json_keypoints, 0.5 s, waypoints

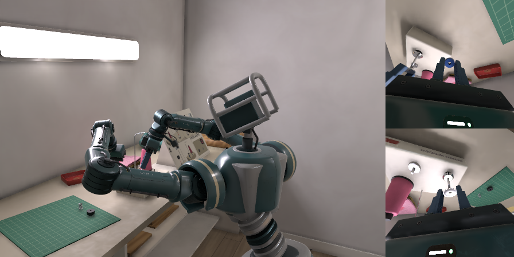R 396 204 129, 22 31 -93, -81 58 0, 31. L 435 319 116, 29 -31 -91, 73 68 0, 23. Base. Camera -648 864 553, 73 -65 -21, -66 -75 3
{"right": {"points": [369.7, 167.0, 240.0, 416.5, 188.8, 128.6, 374.6, 218.5, 128.7]}, "left": {"points": [399.9, 356.5, 224.6, 450.4, 333.9, 115.9, 418.8, 304.6, 115.8]}, "base": [0.0, 0.0, 0.000]}

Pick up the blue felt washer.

{"right": {"points": [370.8, 166.4, 234.4, 416.1, 189.2, 123.0, 377.2, 216.8, 123.1]}, "left": {"points": [399.9, 356.4, 224.6, 449.4, 333.0, 115.9, 419.8, 305.5, 115.9]}, "base": [0.1, 0.2, -0.001]}
